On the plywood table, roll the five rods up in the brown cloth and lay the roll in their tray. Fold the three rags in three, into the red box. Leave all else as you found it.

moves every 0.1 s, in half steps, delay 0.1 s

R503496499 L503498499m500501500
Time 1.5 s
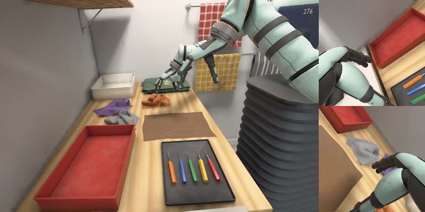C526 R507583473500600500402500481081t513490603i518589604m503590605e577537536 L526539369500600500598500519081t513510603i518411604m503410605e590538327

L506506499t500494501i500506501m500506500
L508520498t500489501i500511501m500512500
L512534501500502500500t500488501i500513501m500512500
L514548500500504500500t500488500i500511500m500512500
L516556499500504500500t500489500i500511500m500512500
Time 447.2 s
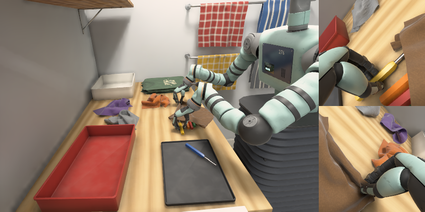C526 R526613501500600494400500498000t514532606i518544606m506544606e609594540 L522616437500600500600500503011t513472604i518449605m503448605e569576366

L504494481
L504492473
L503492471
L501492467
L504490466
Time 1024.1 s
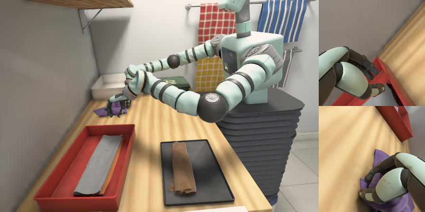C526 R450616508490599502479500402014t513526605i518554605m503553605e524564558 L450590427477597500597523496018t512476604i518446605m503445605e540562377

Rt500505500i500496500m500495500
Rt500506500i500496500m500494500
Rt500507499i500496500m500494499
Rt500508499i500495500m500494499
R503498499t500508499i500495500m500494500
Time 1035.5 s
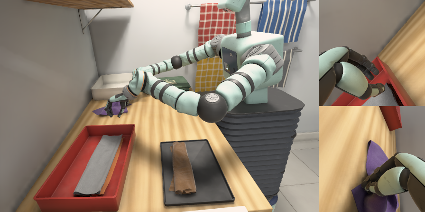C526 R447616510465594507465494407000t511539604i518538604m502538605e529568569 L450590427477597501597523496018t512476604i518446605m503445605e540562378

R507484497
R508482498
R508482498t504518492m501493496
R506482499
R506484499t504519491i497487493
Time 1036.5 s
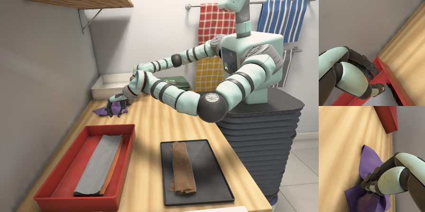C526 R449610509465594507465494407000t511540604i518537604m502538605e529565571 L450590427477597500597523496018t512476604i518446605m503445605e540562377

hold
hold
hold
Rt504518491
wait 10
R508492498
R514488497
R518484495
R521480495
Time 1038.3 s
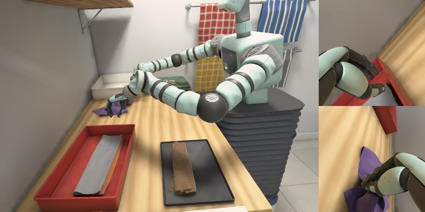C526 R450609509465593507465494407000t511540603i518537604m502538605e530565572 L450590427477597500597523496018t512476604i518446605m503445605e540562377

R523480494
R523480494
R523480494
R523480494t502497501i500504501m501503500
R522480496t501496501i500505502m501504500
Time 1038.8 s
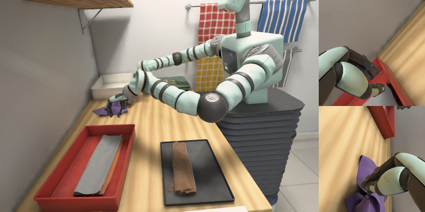C526 R455604507465593507465494407000t511540603i518537604m502538605e531563576 L450590427477597500597523496018t512476604i518446605m503445605e540562377

R521480495i501504501
R516482494t500499500i500499500m500501500
R512488496t500501499
R508492498
Rt500500499
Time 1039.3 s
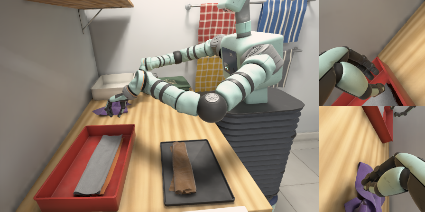C526 R460600506465593507465494407000t511539603i519542606m503541605e532561578 L450590427477597500597523496018t512476604i518446605m503445605e540562378

Rt500499500i500499500
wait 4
R501498498
Ri501500500
Rm499501500
Rt500499499
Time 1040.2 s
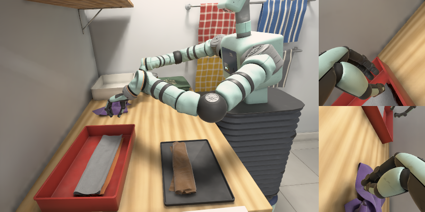C526 R460600506465594507465494407000t511539603i520541605m503541605e531561578 L450590427477597500597523496018t512476604i518446605m503445605e540562378

hold
Rt500500499
hold
R503494502497504501500t500498501i500503501m500503501
R505490506493510503500t500489501i501510502m500510501
R505486511489516505500t500481501i501518501m500514501
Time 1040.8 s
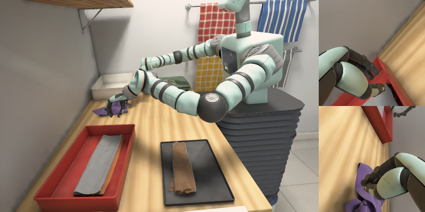C526 R460600506465594507463493407000t511538602i520541605m502542605e532561579 L450590427477597500597523496018t512476604i518446605m503445605e540562378

R505484513487522505500t500482501i500517501m500512500
R507484515485524507500i499512499m501510500
R505486513485524507500t501495501
R504486512485526507500i499502499
R501488513485526507500t501500500i499500499
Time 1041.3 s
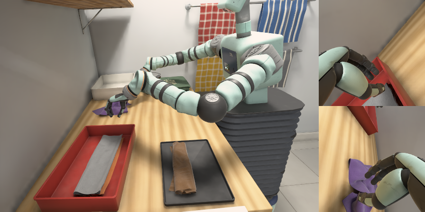C526 R461597509462592503446480418029t511518604i520560606m503559606e536564584 L450590427477597500597523496018t512476604i518446605m503445605e540562378

R498492513484524506500t501501500
R496496512484524506500
R496498509483524503500i499500500
R494500508483522503500
R492502512483522503500
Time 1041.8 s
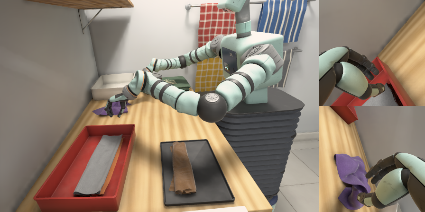C526 R460595512458591498430466437029t512518604i519560605m503560606e541572585 L450590427477597500597523496018t512476604i518446605m503445605e540562378

R490502510482524502500
R489504509481524504500
R489506509482524505500
R490506508483524503500
R488504506483522503500
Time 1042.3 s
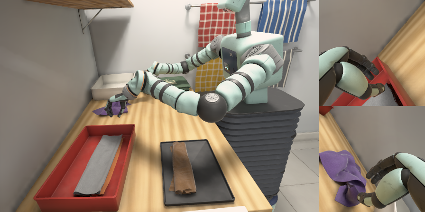C526 R456597515455589492419455462029t512519604i518560606m503560606e545581581 L450590427477597500597523496018t512476604i518446605m503445605e540562378

R491504506485518504500
R494502505489514502500
R498500503494508501500
R500498500499504502500
hold
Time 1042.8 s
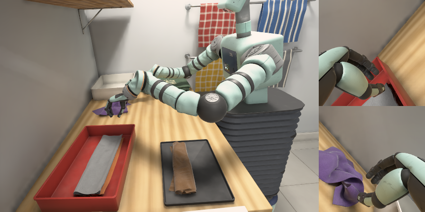C526 R453599516452587488415450480029t512519604i518560606m503560606e547588576 L450590427477597500597523496018t512476604i518446605m503445605e540562378

R502496501
hold
R503498499 L503492499
Re501488498 L503484499e500502510
R503498499e505478496 L503476499e504498515
Re508474491 L504470501e507488517
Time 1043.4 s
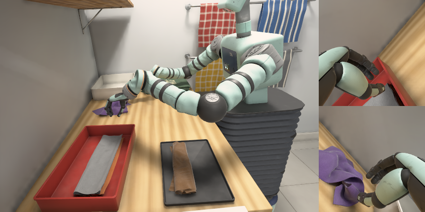C526 R453599516451587489415450481029t512519604i518560606m503560606e548588576 L450589427477597500597523496018t512476604i518446605m503445605e540562378

Re511472488 L505466503e506482519
Re512468486 L503462499499500502500e508474520
Re513466485 L502462501e508472520
R502500501e511466484 L503462499e508470520
Re511468484 L503464499e506470519
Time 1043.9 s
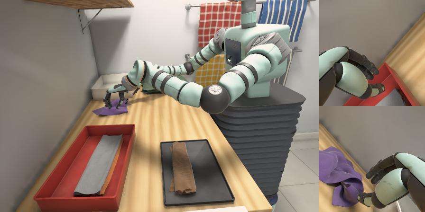C526 R453599516451587489416450481029t512519604i518560606m503560606e551579573 L450579427477597500597523495018t512476604i518446605m503445605e542556382

Re509468484 L502464501e505472521
R503496499e507472486 L502470501e505478521
Re505478486 L502476501e505484518
R502496501 L501482498500500500500e501492516
Le500500514
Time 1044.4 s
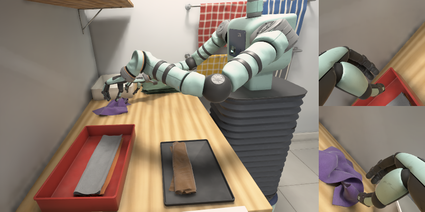C526 R453599516451587489416450481029t512519604i518560606m503560606e554571570 L450571427477597500597523495018t512476604i518446605m503445605e545549386

hold
L502496501
hold
hold
hold
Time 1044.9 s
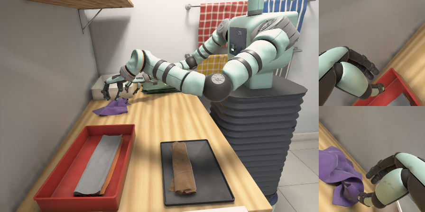C526 R453599516451587489415450481029t512519604i518560606m503560606e555570569 L450571427477597500597523495018t512476604i518446605m503445605e545550388

R501500498t500499500i500499499m501498499
R498504499t501504500i500496499m501497499
R494508498t500501500i500498500m500498499
R492512497t501503500m500499500
R492514497t501509498i500495499m500497499
R495514497t500501500i500499500m500499500
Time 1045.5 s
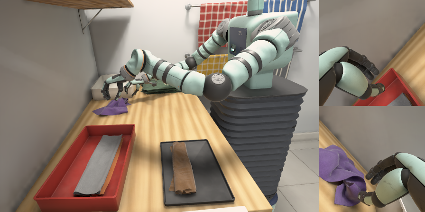C526 R452602516451587489415450481025t513520604i518558605m503558605e554571567 L450570427477597500597523495018t512476604i518446605m503445605e545550388

R494512498t500498501i500502501m500501501
R492512497i500503501m500502501
R492514497
R494512498
R496508499
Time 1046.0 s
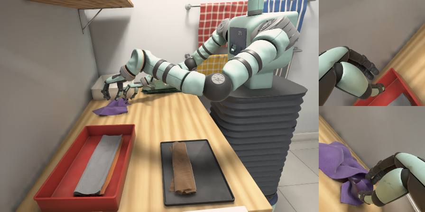C526 R449607515451587489415450481024t513521605i518558606m503558605e553571564 L450570427477597500597523495018t512476604i518446605m503445605e545550388

R498506499
R500502500
hold
hold
Rt500504500i500496500m500497500
R500498500499498502500t500506500i500494500m500494500
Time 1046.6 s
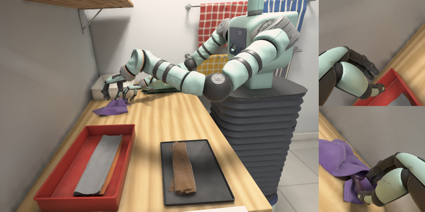C526 R448609515451587489415450481025t513521605i518558606m503558606e552571562 L450570427477597500597523495018t512476604i518446605m503445605e545550388

R500500500t500506500i500494500
R500500500t500505500i500494500m500494500
Rt500505500i500494500m500494500
Rt500505500i500494500m500494500
Rt500505500i500493500m500494500
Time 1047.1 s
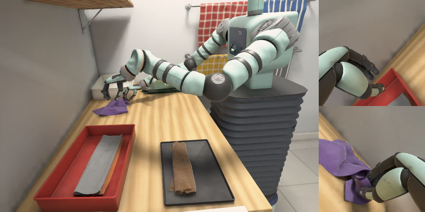C526 R447609515451586488416450480009t513528605i518549606m503550606e552571562 L450570427477597500597523495018t512476604i518446605m503445605e545550388

Rt500505499i500493499m500494499
Rt500506499i500492498m500494499
Rt500506500m500494500
Rt500503499i499497499m500494499
Rt500510497i498494498m500496498
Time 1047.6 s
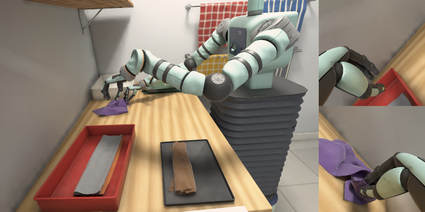C526 R447609515451586488416450480002t513529606i519543606m503544607e552571562 L450570427477597500597523495018t512476604i518446605m503445605e545550388

Rt501518494i498489495m501494496
Rt502524492i498485494m501493496
Rt502524491m501492496
hold
hold
R507492497
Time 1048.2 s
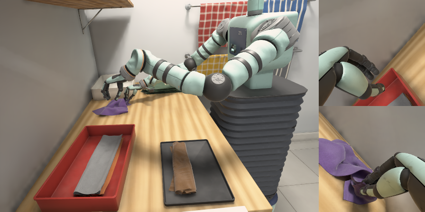C526 R447609515451586488416450480000t513530606i519542606m503543607e552571562 L450570427477597500597523495018t512476604i518446605m503445605e545550388

R511486495
R515480496
R516476494
R516474494
R516474494
